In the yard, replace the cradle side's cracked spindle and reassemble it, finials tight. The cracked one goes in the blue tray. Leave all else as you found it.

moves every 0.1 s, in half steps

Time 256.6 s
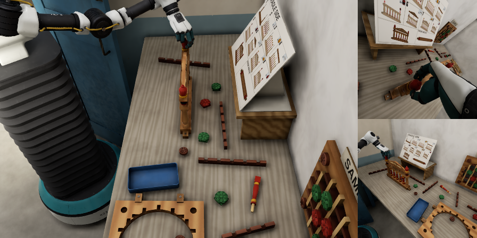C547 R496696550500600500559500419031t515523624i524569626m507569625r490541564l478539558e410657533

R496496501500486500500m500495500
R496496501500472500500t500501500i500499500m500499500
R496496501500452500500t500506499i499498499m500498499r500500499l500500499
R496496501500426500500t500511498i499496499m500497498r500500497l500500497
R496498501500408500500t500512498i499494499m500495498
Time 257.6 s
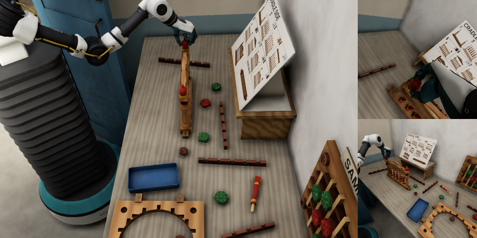C547 R496696550500600500593500538025t516526624i524566625m507566625r490540561l479540555e405677514

R494498499500384500500
R494498499501386502500i499493498r500501497l500500498
R494498499501392502500
R494496499501412502500
R494496499501436502500t500510498r500501499l500501499
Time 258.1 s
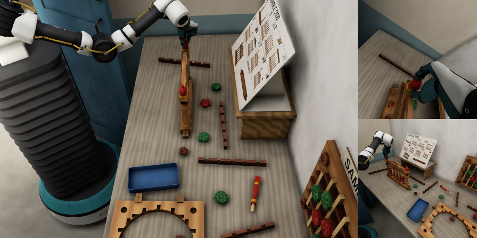C547 R496696550501600500524500597025t515526624i523566625m507565625r490541557l479540552e418666505

R494498499500448503500
R494498499498450501500
R494496499500458500500m499495499r499501499l500501499
R493496498500476500500
hold
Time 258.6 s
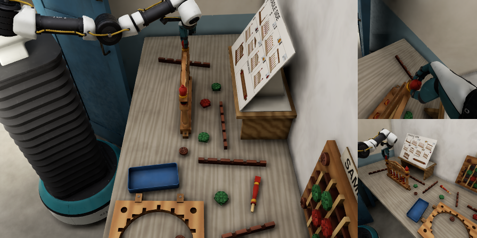C547 R496696550500600500486500599025t515526624i523565625m506565625r490542556l478542551e425650509

hold
R494498499500502500500t500509498i500495499m500496499
R496498498500506500500t500504499i500498499m500498499
R497500500498518501500t500499500i500501500m500501500
R499500498498532501500t500497500i500503500m500503500
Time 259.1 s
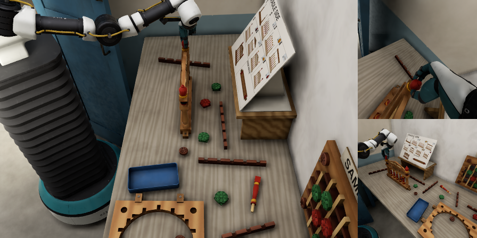C547 R496696550500600500491500600026t514525624i524566625m506566625r490543556l478542551e425652509

R497500500500548500500t500496500i499503500m500503500
R496498498500562500500
R497496500500574500500t500499500
R497496500499586498500
R496496501499594498500
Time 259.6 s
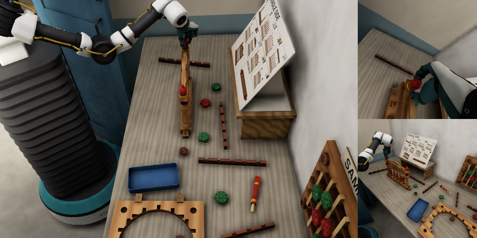C547 R497696549499600500539500592033t514522624i523570625m506569625r490543556l478542551e415670505

R494496502500600497500
R497496502502600499500i500499500
R496498501500600500500
R497496500498600501500
R496498501497600500500
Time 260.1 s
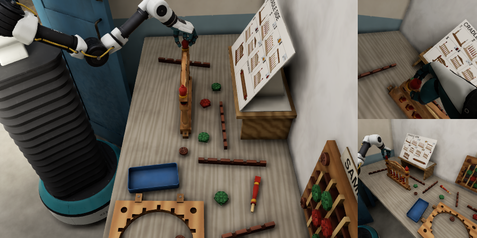C547 R496696549499600501598500519032t514522624i523570625m506569625r490543556l478542551e404678516

R497496502497600500500
R497496502497600500500
R497496502497598500500
R497496502498590501500i500501500m500502500r500500503l501498503
R497496502500582500500r500499504l500499503
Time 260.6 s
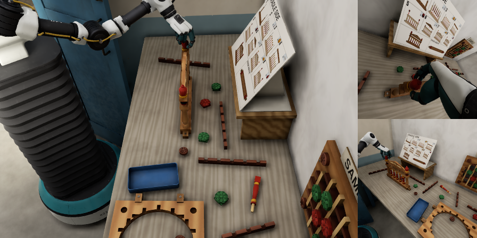C547 R496697549500600500578500438032t514522624i523570625m506570625r490542556l478542551e406666530

R497494500499558498500m501501500r500498507l500499504
R494494499497528500500t501501500i501501500r500499504l500499502
Rr500501504l501498504
Rr500500502l501499504
Rr500500502l501499504
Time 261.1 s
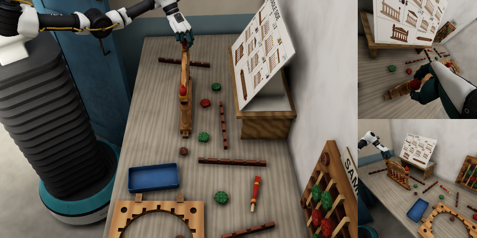C547 R496696549500600499559500419033t515523624i524571625m507571625r490542564l478539557e410657533

Rt500505500i500495500m500495500r500499502
Rr500499502
Ri500495500m500495500
Rt500499500i500499500m500495500
Rt501511497i499494498m500495498
Rt503531489i498485495m499486494r500500497l500501498
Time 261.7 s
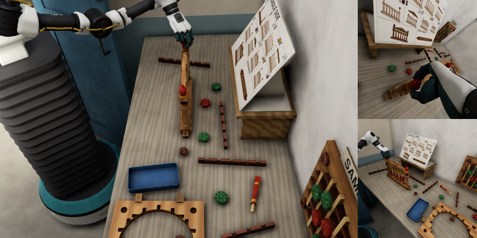C547 R496696549500600500559500419025t515525624i524566625m507565625r490540566l479539560e410657533

Rt504539484i497482494m499484492l501500497
R497496500t504537485r500500497
R497496500502496499500i497482494m499484493r500500497l501501497
R499496498502488499500t505536485r500500497l501500497
R499496498500472500500i498481494
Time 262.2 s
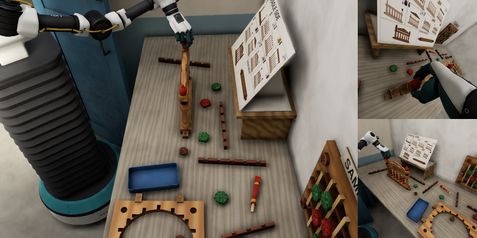C547 R496696549500600500564500423023t514527624i523566625m505564625r490540561l479540555e409659532

R499496498500446500500t506538483i498480493m500483492r500500497l500500498
R497498500500424500500t507545477i497477491m500480490l500500498
R497498500500410500500t508548473i496475490m499478488r500501497
R498498501500402500500l500501498
R498498501500398500500
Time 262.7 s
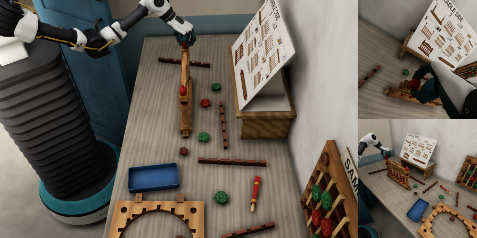C547 R496696549500600500599500485022t515528624i526565625m511564625r490541557l479540552e403674524

R498498504500396500500t507544477i494478491m494479490r500501499
R498498504500398500500t507545477i494477491r500501499l500501499
R497498502500396500500t506538483i495480493m497482492
R497498502500396500500t506542479i497477491m502484492r499501499l500501499
R497498502501398502500t506545475i497473489m503484491r499501499
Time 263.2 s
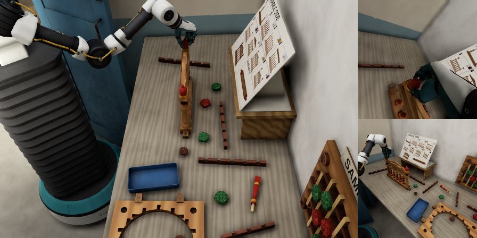C547 R497696549500600499572500569021t516528624i524567625m504561624r490542556l478541551e409676509

R494498505501400502500t506547473i496472488m501482490
R492498506501400502500r500501500
R491498505501414502500r500501500
R491498505501436502500t505546474i502471488m500482491
R488498504501450502500
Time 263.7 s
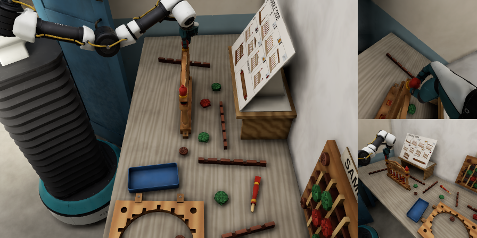C547 R497696549500600500508500600020t519529624i516568625m504560623r490543556l478542551e421661506

R488498504500454500500
R490498503500462500500t501546474i504470488m502484492
R488498504498478501500
R487498503
Rt512542477i490476490
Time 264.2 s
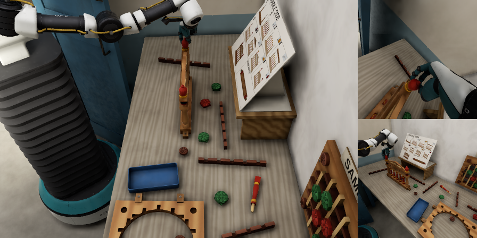C547 R498696551500600501485499599000t502551614i532559624m506557622r490543556l478542551e426648510

Rt518531482i487478491m499480490
R491494495500500500500t516520489
Rt516519489i492482492m498476488
Rt516520488i492483492m497474486
Ri492484493
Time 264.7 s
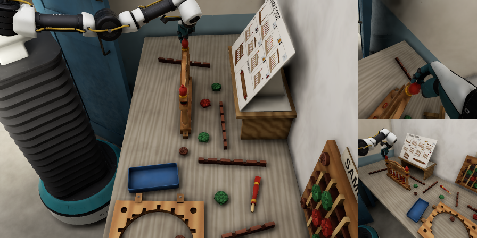C547 R496695552499600502484498599000t503560612i525552623m507557625r490543556l478542551e426647511

Rt517519488i492483492m497475486
Ri495478489m497475485
Rt517520487m497475485
Ri495479489m497475486
Rt516518487
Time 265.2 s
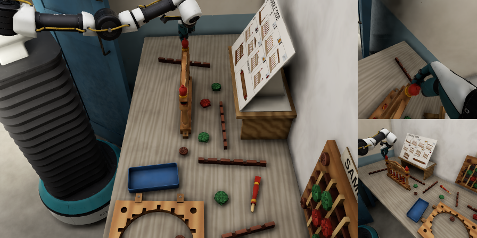C547 R496695553499600502484498599000t503561612i523550623m507556625r490543556l478542551e426646511

R503502478496506498500t514506496i497490494m498485492r500499502l500499501
R503504475494510499500t509482506i501508500m500503499r500499504l501499503
R505506473494520499500t507462509i501518501m500516501r500497507l501498507
R501506476497532500500t507455511i501521502m499517502r500498508l501499505
R495508481498550501500t510454510i500518501m498513501
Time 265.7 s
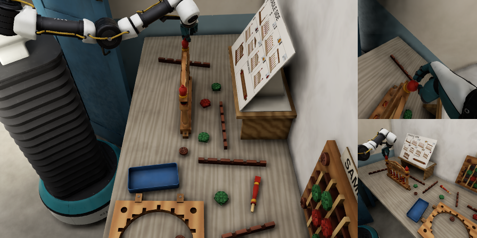C547 R498695550501600501501499600021t503534619i525570625m508571627r490540564l479540557e424654508

R488512484498566504500t511459507i499508500r500500502l500500502
R490500497500578500500t511486502i499501500r500500501
R494494505499588498500t503504501m499500499r500500501l500500502
R495498507499596498500t501512501i500498500
R498498504500600500500
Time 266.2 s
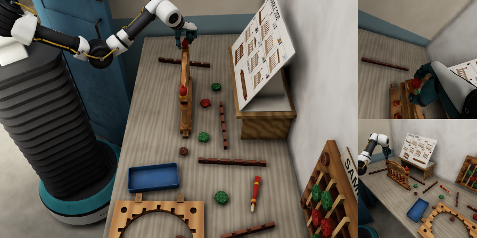C547 R496696549500600500569500572042t516517624i524573625m506573626r490540566l478540559e412674506

R498498501500602500500t499506501m500500499
R499496498499602498500l501499501
R497496500497600500500
R497496500497600500500
R496496501497600500500
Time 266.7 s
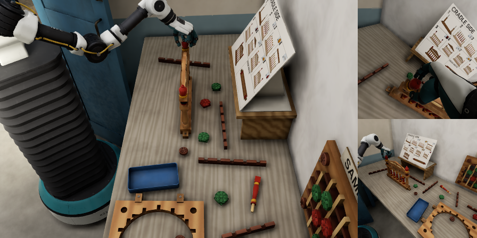C547 R496696549500600501600501491037t515521625i524573625m506573625r490540566l479539560e403677520

R497496502497600500500
R497496502497598500500
R497494500497590500500
R497494500497580500500
R497494500499556498500
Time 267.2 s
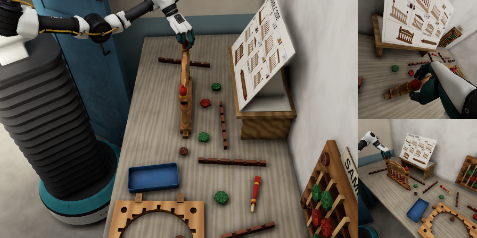C547 R496696549500600500564500423037t515521625i524573625m506573625r490540566l479539560e408661531

hold
R494496499500506500500
hold
hold
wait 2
R497498502
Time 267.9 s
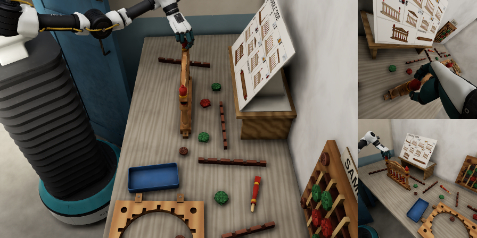C547 R496696549500600500559500419037t515521625i524573625m506573625r490540566l479539560e409657533

R497498502
hold
hold
Rt500506500i500496500m500495500
hold
Ri500496500m500495500
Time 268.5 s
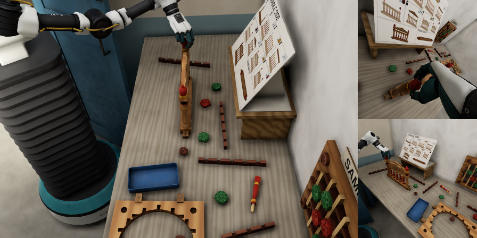C547 R496696549500600500559500419031t515524625i524570625m506570625r490540566l479539560e410657533

Rt500500499i500496500m500495500
Ri500496500m500495500
Ri500496500m500495500
Rt500503500i500499500m500499500
Rt502525493i498491497m500491495r500501498l500501498
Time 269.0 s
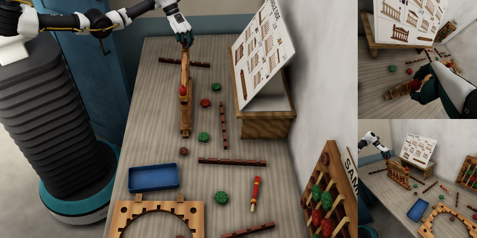C547 R496696549500600500559500419028t515523624i524566625m506565626r490540566l479539560e410657533

R497496502t505543482i497482493m499482491r500500497l500500497
Rt507550473i497476490m499476487
R498496501500496500500t507548474m499477488r500500497l501500497
R499494498500486500500t507548473i496474489m500477488r500500497
R500494500500470500500i495473489m504483492l501501498
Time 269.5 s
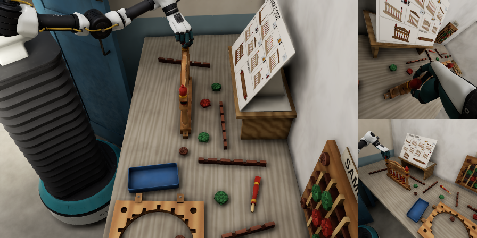C547 R496697549499600500562500422019t515528624i525567625m501558622r490540562l479539556e409659533

R502496499502444499500i495472488r500500497l500500498
R505498506502422499500
R505496509502406499500t514543475m496482490r500501497l500500498
R500496516503400500500t515529483i487477491m495480490r500501497l500501498
R491498515501396502500t514522488m496477489
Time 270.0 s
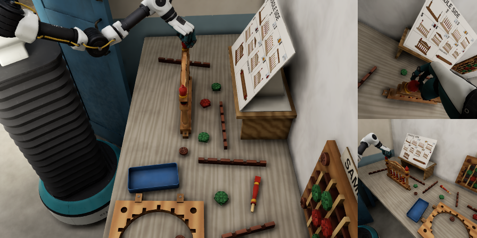C547 R498696548500600500597500477000t507558611i529557623m503559624r490540558l479540553e404674523

R486498511500396500500t512517491m501475486r500501498
R482500506500394500500t509512494i494475489m499473485l500501499
R482500506500396500500t509512493i495473488m497471484r499501499
R482502504500396503500i496472487r499501499l500501499
R481502502500396503500t509512492i494472486m498470483r499502499
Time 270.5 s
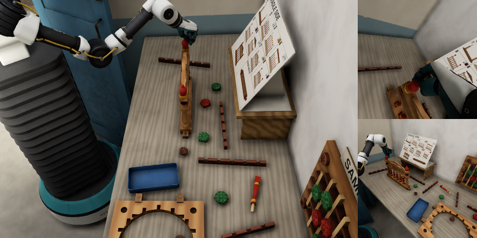C547 R499696550501600500578499563000t512565610i524559626m507560627r490542556l478541551e409676509

R482504499498396501500t509513491i494472486m497469482
R482504496498396501500
R484504492498416501500
R484504490500438500500i494472486m497468481
R487504487500452500500
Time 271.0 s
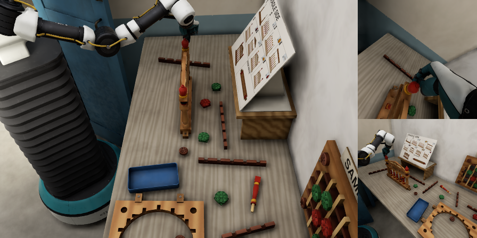C547 R497696552500600501512499599000t512565610i524556625m507560627r489543556l478542551e421660507

R489504483497456500500t509513491
R491504482497462500500
R492504481499478498500
R494504479499492498500t508513491
Rm497467480
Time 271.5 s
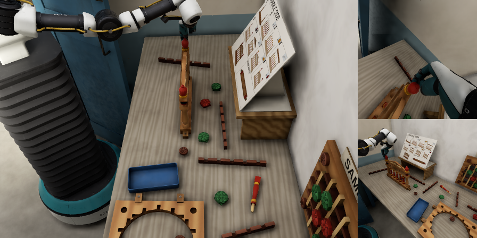C547 R497695553500600501486499599000t512566610i524555625m507561628r489543556l478542551e426647510

hold
R495496497500500500500i494474486
hold
hold
Rt508514490
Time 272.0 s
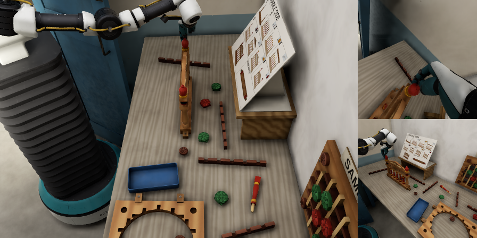C547 R496696553499600502485498599000t513566610i523551624m507561628r489543556l478542551e426646511

hold
R496496501500500500500
hold
hold
Rt507514490i496483490
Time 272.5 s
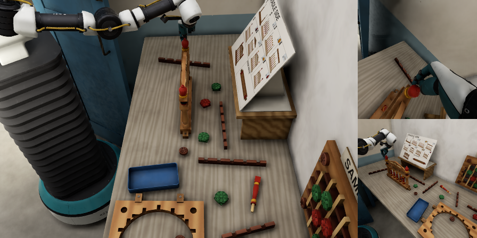C547 R495696554499600502485498599000t512566611i522547623m507561628r489543556l478542551e426646512

R494496499500500500500i497483489
hold
Rm497467479
Rt507513490
Ri499486490m497468479
R500494487499502498500t505509494i501489492m497472482r500500501l500500501
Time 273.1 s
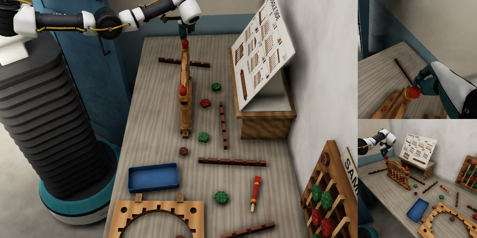C547 R495696555498600502485497599000t511566610i520545620m507561628r489543556l478542551e426646512

R503496472495504497500t502489507i504504499m498487491
R506498465495512497500t499464515i506521503m499507497r500498505l501498505
R505498471496524498500t499455516i508525503m499513498r500497509l501497507
R500504477497542500500t498448515i505525502l501498506
R496510475498560501500t502446510i502512501l500499504
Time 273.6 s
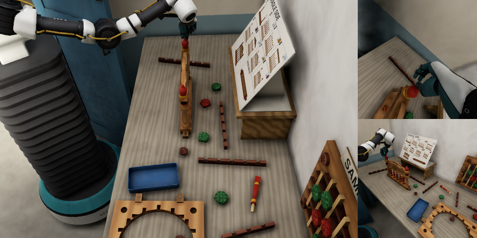C547 R496695555501600500506500600008t508551619i527574624m505573625r490540565l478539558e423656509

R495512468498572501500t506446505i500503501r500500502
R493512465500584503500t511449504i498498501m501500500
R490512462500596503500t514450503m501499500
R485514461500602503500t514449504i498498500
R477516464498604501500t517446504
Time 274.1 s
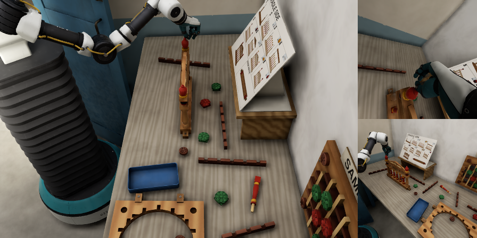C547 R500694554500600500574500567006t515552617i525573625m506573626r490540566l478539559e412672509

R486492495502484499500t511449506i499495500m500495499
Rt507447507m500495500
Rt506450505
R483514491t501459502
Rt494493500i499499501
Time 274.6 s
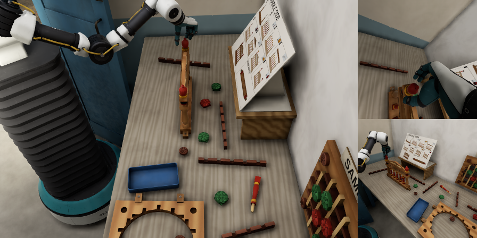C547 R497692552501600501563499578051t526502624i524568625m506569625r490540566l478539559e413671509

Rt491518501i499500501
Rt491524501
Rt494519500
Rt496515499
Rt496518498
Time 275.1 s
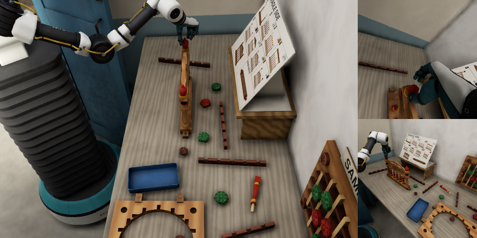C547 R498693553500600501563499578040t517514626i523568626m506568625r490540566l478539559e413671510

Rt496519497
Rt497520497
R500498503500500500500t497522496
Rt496523496
Rt497524495
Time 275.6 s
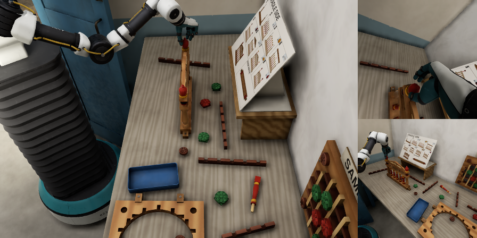C547 R497693552500600500563500578036t516518625i523568626m506568625r490540566l478539559e413671509

Rt497525495
Rt497526494
Rt497526494
Rt497527493
Rt497526493i500501500m500501500
Rt497523493i500505500m500505500
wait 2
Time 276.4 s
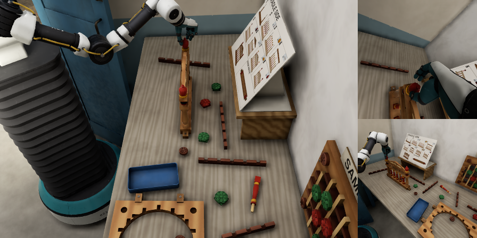C547 R497694552499600500563500577038t515520625i524573626m506573626r490540566l478539559e413671509

Rt497523493m500501500
R506492508500500497500
R508488507500504497500
R505486503500506497500
R503486500502506499500
R502484499502506499500
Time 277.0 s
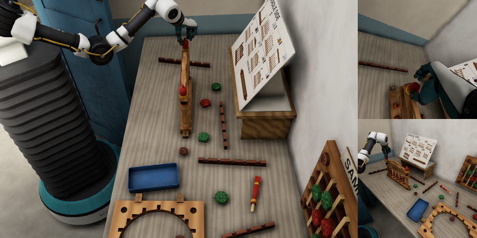C547 R497694551500600500566500575037t515522624i524573626m506573626r490540566l478539559e412673509

R500482497502508499500t497522494
R498488497500508500500
R496494498500510500500t500514497
R497496500500514500500t501510498
R498498501500518500500t501506499
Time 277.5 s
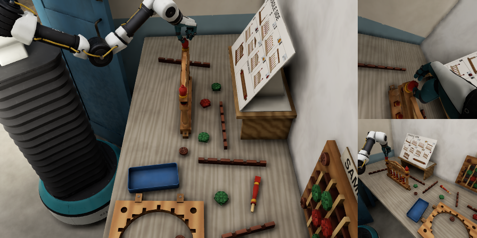C547 R496691550500600500572500569025t512533622i524573626m506573626r490540566l478539559e411674509

R498500504500520500500t502503500
R498502504499522498500t503501500
R498502504500524500500t503499501
R497504502500524500500t504497501
R497504502500524500500t505496501
